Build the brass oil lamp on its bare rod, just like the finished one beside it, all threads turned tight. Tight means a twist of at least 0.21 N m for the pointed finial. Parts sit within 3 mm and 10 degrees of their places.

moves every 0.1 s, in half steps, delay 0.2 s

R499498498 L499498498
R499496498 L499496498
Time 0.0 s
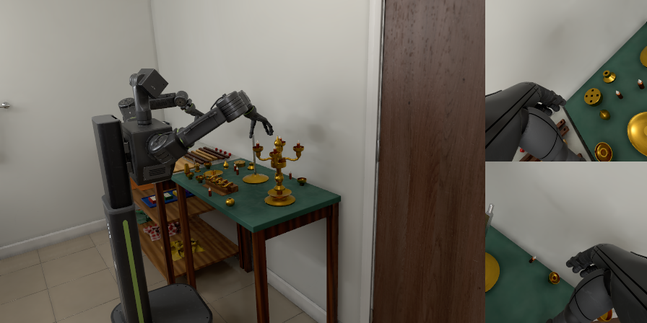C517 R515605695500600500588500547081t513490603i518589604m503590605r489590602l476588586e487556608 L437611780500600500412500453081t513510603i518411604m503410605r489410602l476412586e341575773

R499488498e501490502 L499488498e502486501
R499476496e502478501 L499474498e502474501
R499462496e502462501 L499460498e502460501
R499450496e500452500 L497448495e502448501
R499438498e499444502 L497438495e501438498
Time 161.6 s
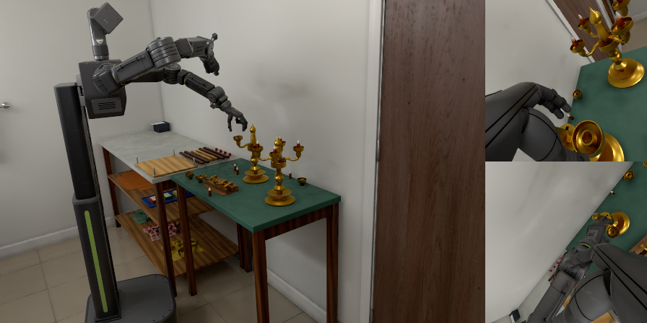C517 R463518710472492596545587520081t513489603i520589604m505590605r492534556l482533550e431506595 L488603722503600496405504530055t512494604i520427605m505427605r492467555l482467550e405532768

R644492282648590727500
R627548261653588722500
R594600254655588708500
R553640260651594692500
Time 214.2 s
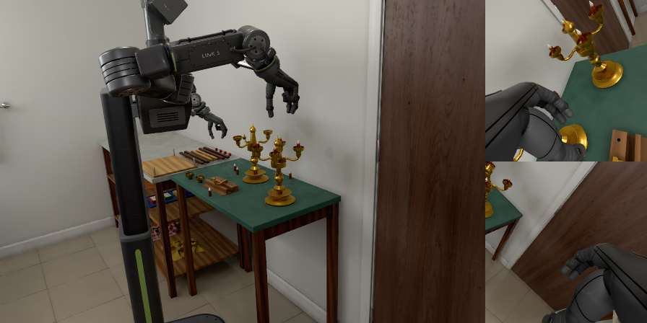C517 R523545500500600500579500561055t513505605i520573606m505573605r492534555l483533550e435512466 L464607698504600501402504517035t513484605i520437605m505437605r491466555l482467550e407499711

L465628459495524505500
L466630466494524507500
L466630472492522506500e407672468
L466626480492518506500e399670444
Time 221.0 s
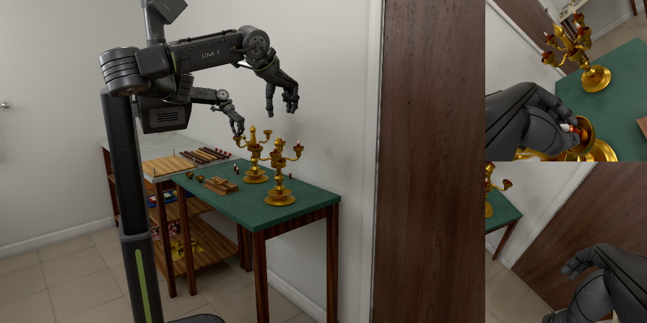C517 R523544500500600500579500561055t513505605i520573606m505573605r492534555l483533550e435512466 L487608722499600496420502561007t512470605i520451605m505450605r492464547l482465543e404549713

hold
hold
Le500518494
Le499530489
Lt500495499i500503499m500502499
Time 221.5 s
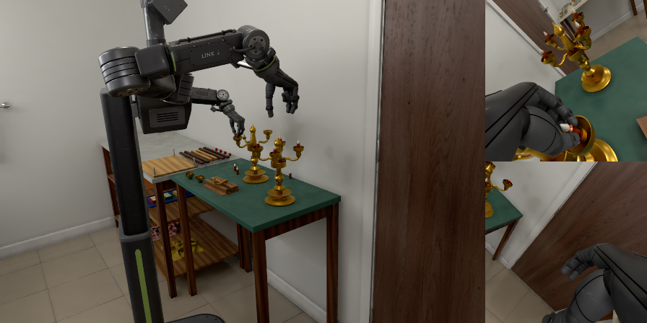C517 R523545500500600500579500561055t513505605i520573606m505573605r492534555l483533550e435512466 L488609722499600496420502561007t512470605i520451605m505450605r492464547l482465543e404550713

Lt500499500i500500501m500501500
L499496502t500501500i500499500m500499500
L500492500t500501500i500498500m500498500
L500476500t500502500i500497500m500497500
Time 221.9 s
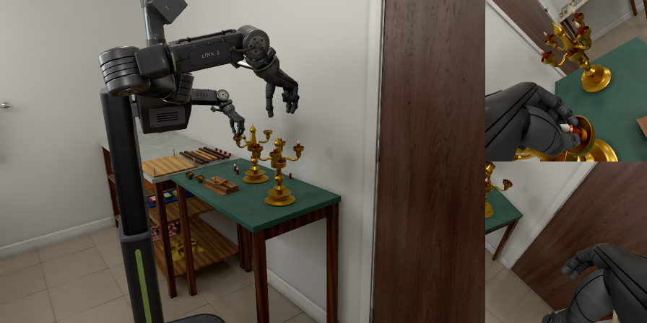C517 R523544500500600500579500561055t513505605i520573606m505573605r492534555l483533550e435512466 L488608722499600496421502561008t512471605i520451606m505450605r492464547l482465543e404553712

L498454499501502498500t500503500i500497500m500497500
L492442490499508496500t500508500i500492500m500492500r500502502l500501502
L486444475498518491500t500510500i500490500m500491500r500502503l500501503e481456509
L478460459499528487500r500502506l500502504
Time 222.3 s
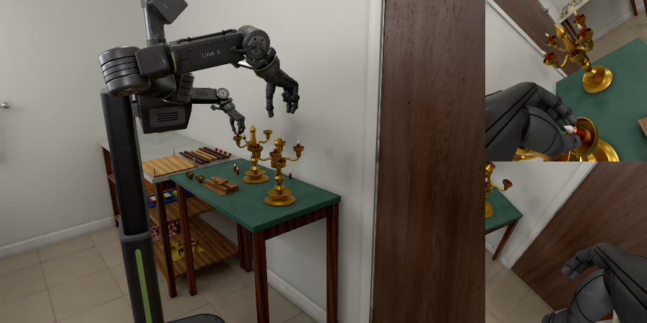C517 R523544500500600500579500561055t513505605i520573606m505573605r492534555l483533550e435512466 L488605722499600496421502561013t512473605i520448606m505447605r492464547l482465543e404552713

L471480447500536484500l500500503
L465502439506538479500m501499500l501502503
L457518437511536476500r500500503l501501503
L452536439518530474500r500500502e432560459
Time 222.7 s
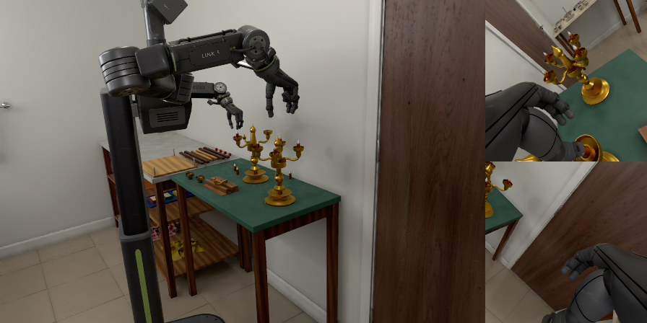C517 R523545500500600500579500561055t513505605i520573606m505573605r492534555l483533550e435512466 L486598718504600496428506569031t512482605i520439606m505438605r492466552l482466547e400545714

L446552446522524471500e423582442
L444568454527518470500e418582430
L444582462529510469500e416572421
L444598468531502469500
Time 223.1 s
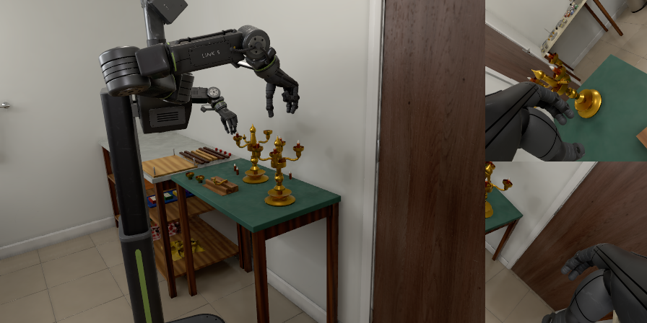C517 R523544500500600500579500561055t513505605i520573606m505573605r492534555l483533550e435512466 L479603707520598502445509583032t512483605i520438606m506438605r492466555l482467550e390552708

L447612475533496472500
L451622481530492473500
L458628488527490476500
L464632496519488482500
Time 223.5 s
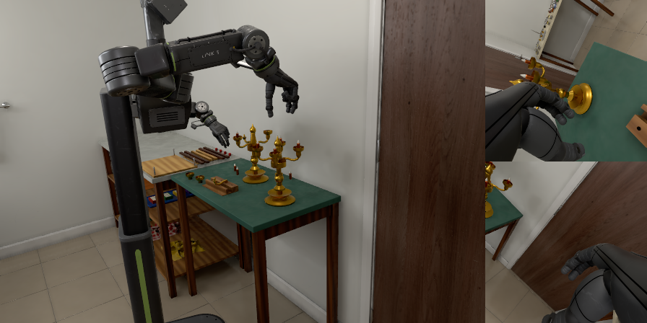C517 R523544500500600500579500561055t513505605i520573606m505573605r492534555l483533550e435512466 L471618702537591518449504586032t512483605i520438606m506438605r492466555l482467550e376564694

L472632503513490489500
L481622507505492495500
L489602509498496499500
L495572509496498501500
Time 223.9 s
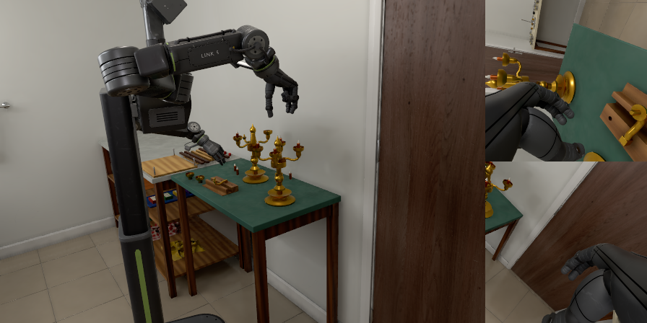C517 R523544500500600500579500561055t513505605i520573606m505573605r492534555l483533550e435512466 L464639701546583532444499583032t512483605i520438606m506438605r492466555l482467550e371575680

L498540506
hold
hold
hold
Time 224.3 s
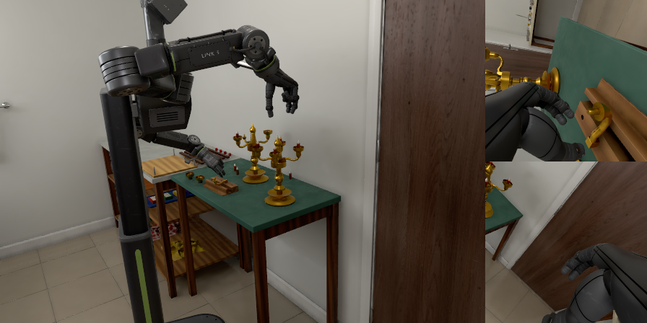C517 R523544500500600500579500561055t513505605i520573606m505573605r492534555l483533550e435512466 L463654703545583532443500582032t512483605i520438606m506438605r492466555l482467550e376582676

hold
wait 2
L499500502
hold
L499500502
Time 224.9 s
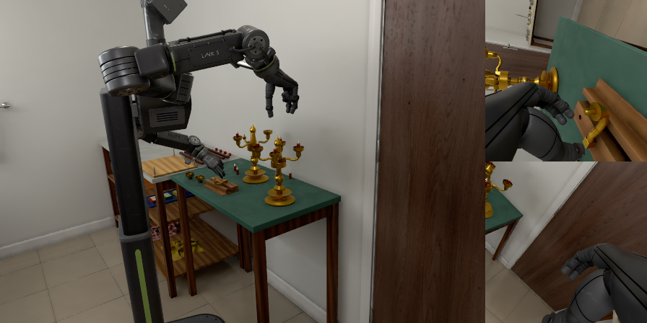C517 R523544500500600500579500561055t513505605i520573606m505573605r492534555l483533550e435512466 L463654703545583531443500582032t512483605i520438606m506438605r492466555l482467550e376582676

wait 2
L508516508t501493500i500507500m500505500
L517530513
L522542516t501493500i500507500m500505500
L524544517t500495500i500507500m500505500
L521538514t500495500i500507500m500505500
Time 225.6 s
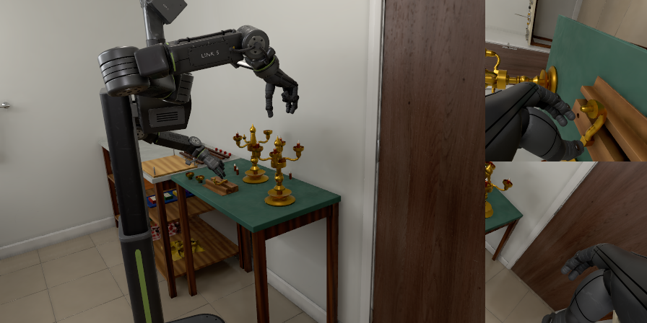C517 R523544500500600500579500561055t513505605i520573606m505573605r492534555l483533550e435512466 L464656704545583531443500582024t513478605i520443606m506442605r492466555l482467550e379583676

L516528511t500494500i500507500m500506500
L509516506t500494500i500507500m500506500
Lt500498499i499503499m500506499
Lt500499499m500504500
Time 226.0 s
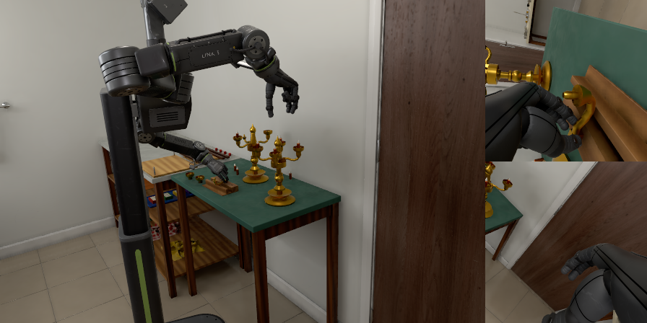C517 R523545500500600500579500561055t513505605i520573606m505573605r492534555l483533550e435512466 L468663706545583531443500582011t513472605i520451606m506448606r492466555l482467550e385587676

Lt500490497i499506498m499503499
Lt501483495i499509497m499504497r500500498l500500498
Lt502479493i498511497m499507496
Li498511496r500500497l501500498
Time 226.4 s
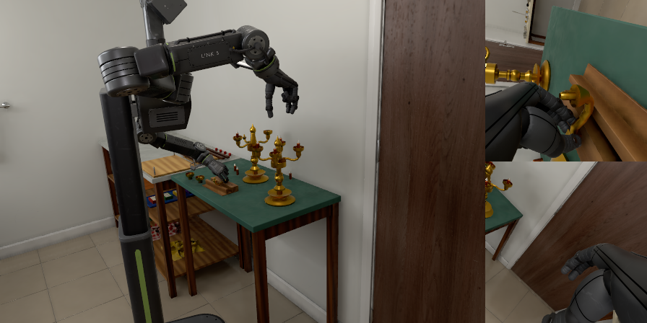C517 R523545500500600500579500561055t513505605i520573606m505573605r492534555l483533550e435512466 L468663706545583531443500582008t513472605i520453606m506451606r492466555l482467550e386588676

Ll501500498
Lm500508496r500500498
Lr500500498l500500498
L497502503
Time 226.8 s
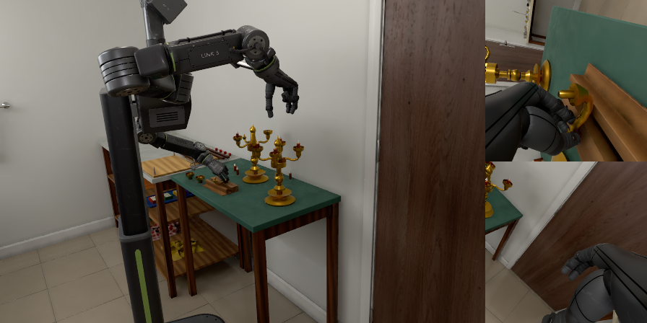C517 R523545500500600500579500561055t513505605i520573606m505573605r492534555l483533550e435512466 L469663706545583531443500582006t513470605i521453606m505451605r492466553l483467548e386588676

L497500503r500500498l500500498
L497486503
L499466504r500500498l500499498
L504448499498496499500t501484494i497509496m499507497
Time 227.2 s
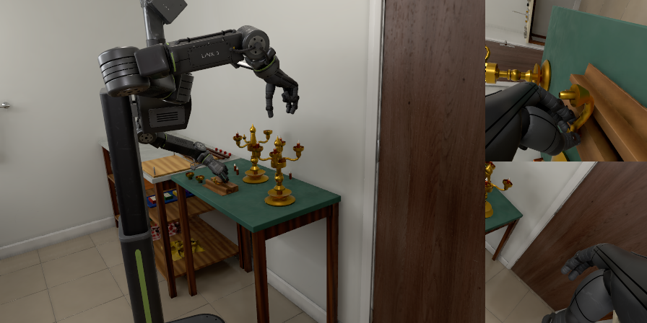C517 R523545500500600500579500561055t513505605i520573606m505573605r492534555l483533550e435512466 L468663706545583531443500582006t513471605i521453606m506451605r492467550l482467546e386588676

L515440492496492499500t501486495i497508497m499506497r500499498e474474520
L529440483492484498500l500499499e481478516
L548442478490474497500t502483494m500507497e491488510
L558446476493466496500t503481493i498509496r499499499
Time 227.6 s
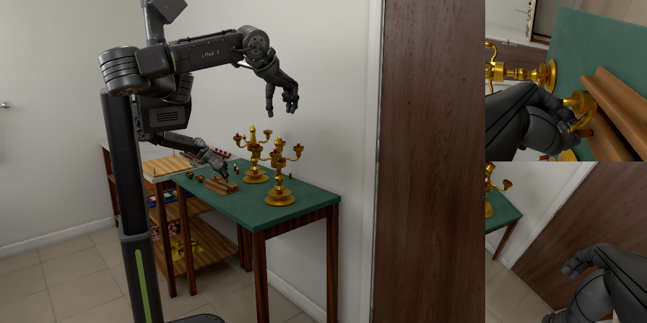C517 R523544500500600500579500561055t513505605i520573606m505573605r492534555l483533550e435512466 L469656706544584532441501581006t512471605i521454606m505451605r492466548l482466544e383585678

L561446481495460496500l500499500
L558444487499456496500m499508497r499499500
L554442492501456496500i497509497r500499500
L551442497503454497500
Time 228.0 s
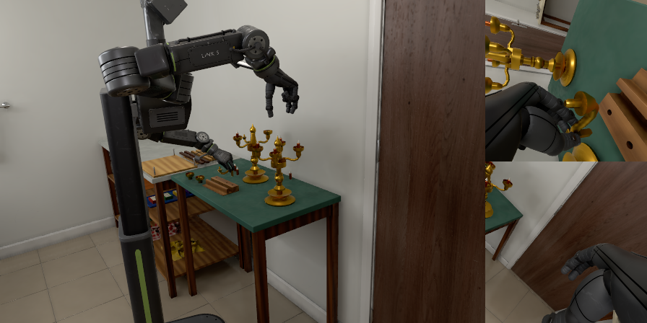C517 R523544500500600500579500561055t513505605i520573606m505573605r492534555l483533550e435512466 L477647703540585536428504570006t513471605i521455605m506451605r492465547l482465543e382583679

L546442504505454497500
L545444508506454500500
L544446514506454500500
L543448516506454502500
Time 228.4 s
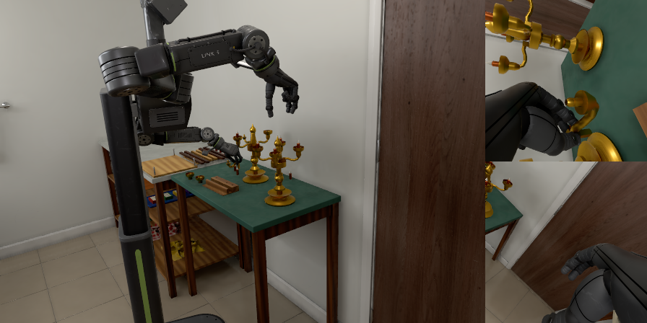C517 R523544500500600500579500561055t513505605i520573606m505573605r492534555l483533550e435512466 L486638703531584545413505549006t513471605i521454606m506451605r492464547l482465543e385590671

L542448520506454502500
L540450521505454504500e585534455
L539452525503454503500e583524477
L540454528503454503500e582514497
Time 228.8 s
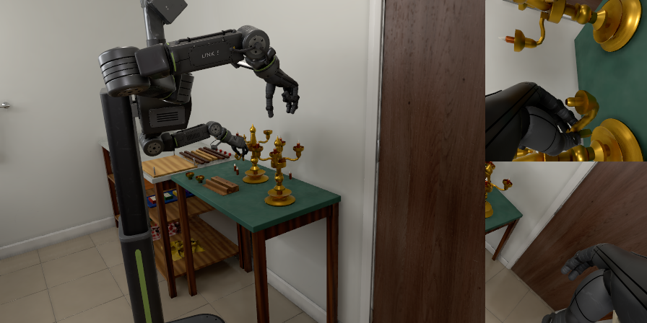C517 R523545500500600500579500561055t513505605i520573606m505573605r492534555l483533550e435512466 L493629705517582554403503526006t513471605i520454606m506451605r492464547l482465543e397599659

L541456532501454502500e582508512
L540458536499454502500e581502522
L541460540499454502500e585498521
L540464544498454501500e589492522
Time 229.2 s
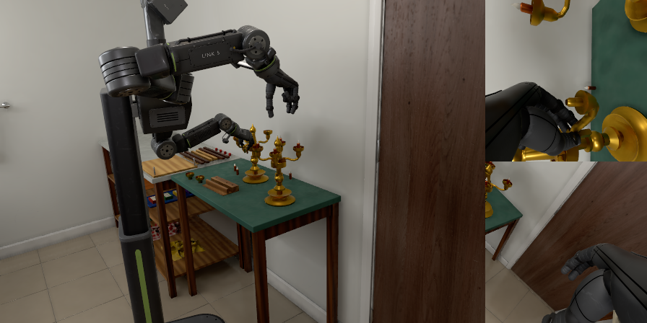C517 R523545500500600500579500561055t513505605i520573606m505573605r492534555l483533550e435512466 L499622710501581558400501499006t513471605i521454606m506451605r492464547l482465543e410602657

L541466546496456501500e588486528
L541470548494456498500e585482531
L538474552495458496500
L532488548495464496500
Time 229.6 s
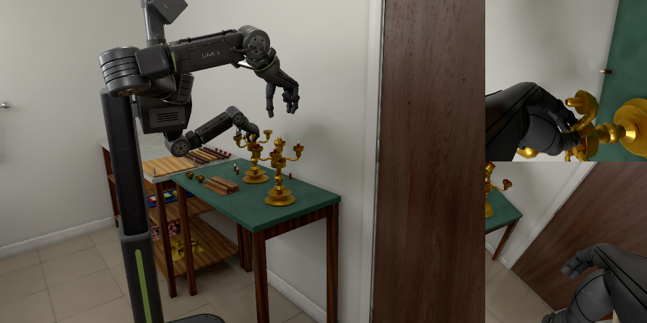C517 R523545500500600500579500561055t513505605i520573606m505573605r492534555l483533550e435512466 L506616716485582555404500473006t513471605i520454606m506451605r492464547l482465543e425602661

L523508537495472496500
L515518523497482497500
L505514512
hold
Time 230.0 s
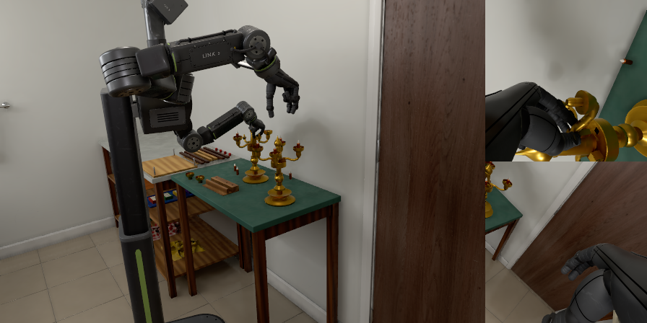C517 R524545500500600500579500561055t513505605i520573606m505573605r492534555l483533550e435512466 L512614724475584547412500453006t513471605i520454606m506451605r492464547l482465543e437598664

hold
hold
hold
L499500502498494501500
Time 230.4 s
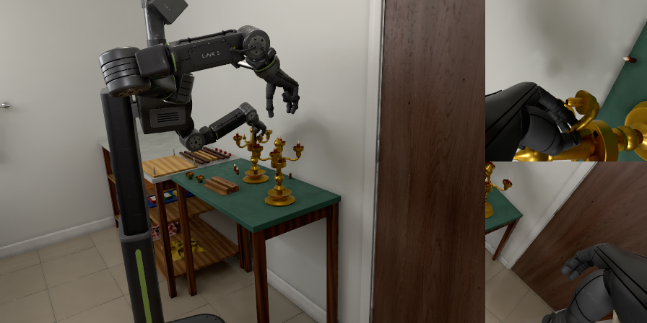C517 R523545500500600500579500561055t513505605i520573606m505573605r492534555l483533550e435512466 L512616725474585546414500449006t513471605i520454606m506451605r492464547l482465543e439598664

L499502504495486505500
L501502504492480506500
L501504504492478508500
L499504504494484507500
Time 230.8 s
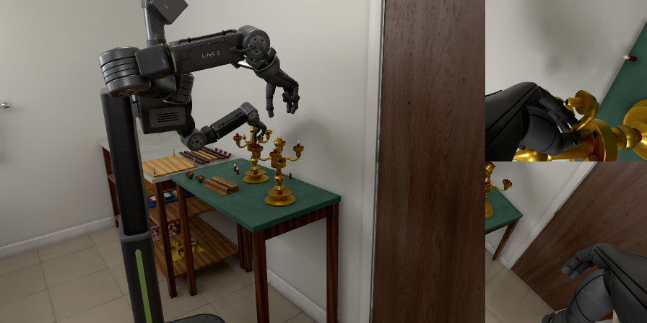C517 R523545500500600500579500561055t513505605i520573606m505573605r492534555l483533550e435512466 L513616726470585543416498446006t513471605i520454606m506451605r492464547l482465543e440598664

L498504501
L498508501
L496512501
hold
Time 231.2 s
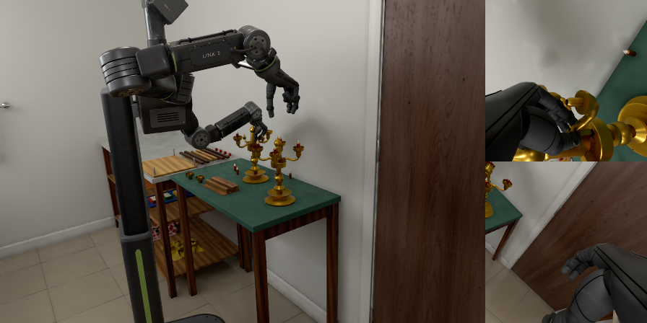C517 R524545500500600500579500561055t513505605i520573606m505573605r492534555l483533550e435512466 L513617726464585538421494439006t513471605i520454606m506451605r492464547l482465543e445596664

hold
hold
hold
hold
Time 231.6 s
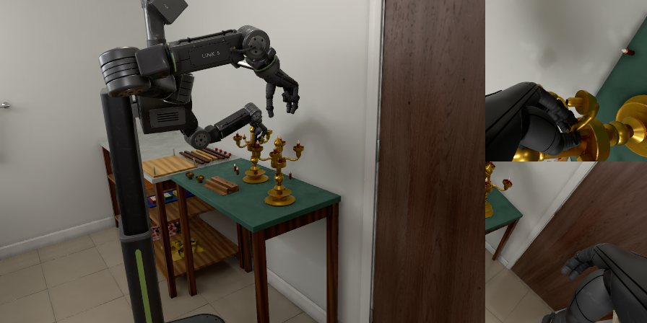C517 R523545500500600500579500561055t513505605i520573606m505573605r492534555l483533550e435512466 L512619726464585538421494439006t513471605i520454606m506451605r492464547l482465543e445596664

hold
hold
L496498499
Lt501481493m499507497
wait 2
L498510501
L498522501
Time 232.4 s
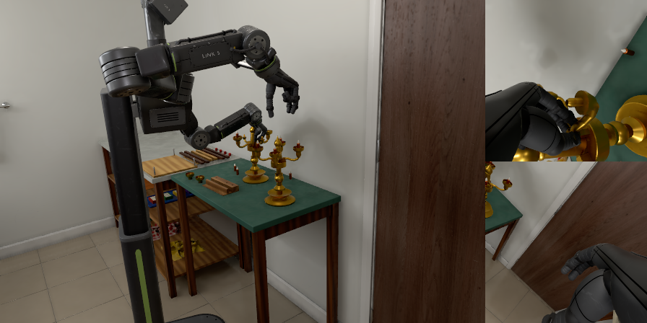C517 R523545500500600500579500561055t513505605i520573606m505573605r492534555l483533550e435512466 L512618726464585538421494439006t513471605i520454606m505451605r492464547l482465543e444596664

L498526501
L498524499
hold
hold
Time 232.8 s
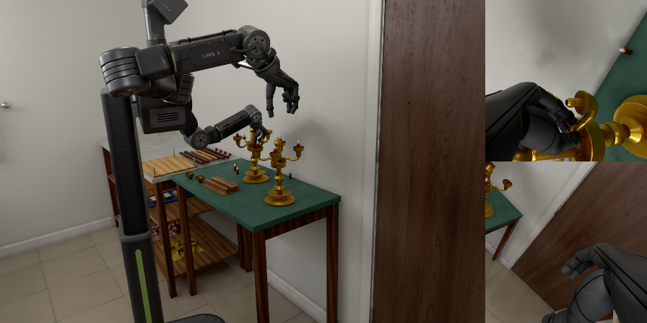C517 R523545500500600500579500561055t513505605i520573606m505573605r492534555l483533550e435512466 L512621726464585538421494439005t513471605i520454606m505451605r492464547l482465543e444596663

hold
L498500501
hold
hold
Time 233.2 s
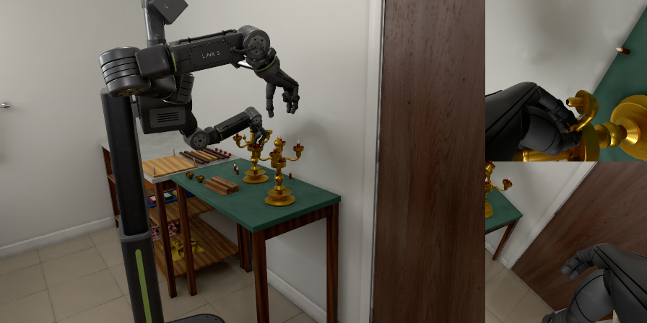C517 R523545500500600500579500561055t513505605i520573606m505573605r492534555l483533550e435512466 L512623726464585538421494439005t513471605i520454606m505451605r492464547l482465543e444597663

Lt500490497i499505498m500503499
L498496499t500499500i500500501m500501500
L499492498t500501500i500499500m500499500
L502486494t500501500i500499500m500498500
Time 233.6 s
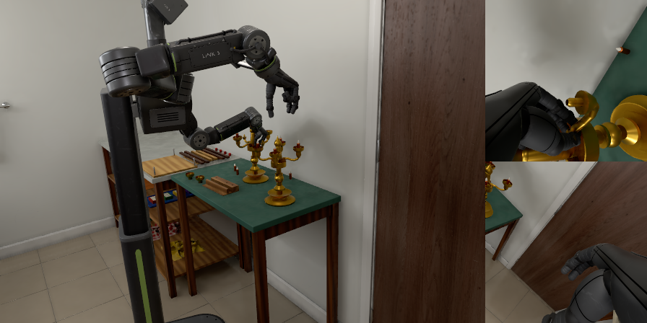C517 R523545500500600500579500561055t513505605i520573606m505573605r492534555l483533550e435512466 L512623726464585538421494439006t513471605i521454606m505451605r492464547l482465543e444597663

L509468490t500502499i499498499m500498499
L514446485499500498500t500503500i499497500m500497500e525490492
L507418496495500495500t500507499i499489499m500492500r500500501l500501502e552486462
L493398511491500494500t500511499i500485499m500487500r500502505e581478431
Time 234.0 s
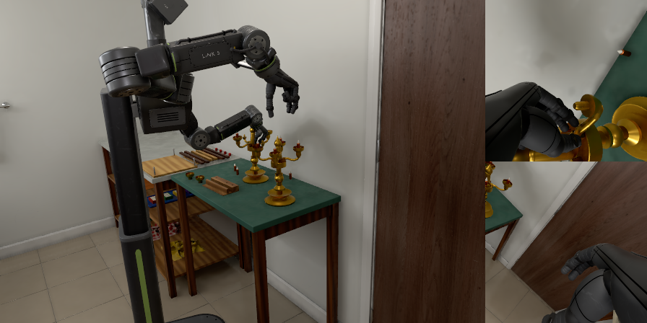C517 R523545500500600500579500561055t513505605i520573606m505573605r492534555l483533550e435512466 L513620725464585538421494439010t513473605i520452606m505448605r492464547l482465543e444596663

L471386531486500490500t500515500i500483499m500484500l501502505e608460415
L448386546485502488500t500517500i500483500m500482500r500501503l500500503e625434420
L424396558481504486500t500518500i500483500m500482500r500500502l500500503e635406437
L405416565479506484500i500487500m500488500r500500502e639376461
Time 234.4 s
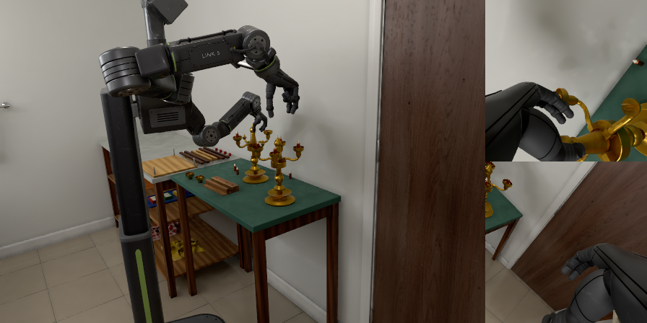C517 R523545500500600500579500561055t513505605i520573606m505573605r492534555l483533550e435512466 L513603727469589533421495439039t513486605i520435605m505433605r492466552l482467547e456593655

L387448566478508484500i500493500m500495500e626360493
L375480561478508484500r500500502l500500501e607348525
L372516552479510486500e579356553
L372542544481510486500l501501501e551370578
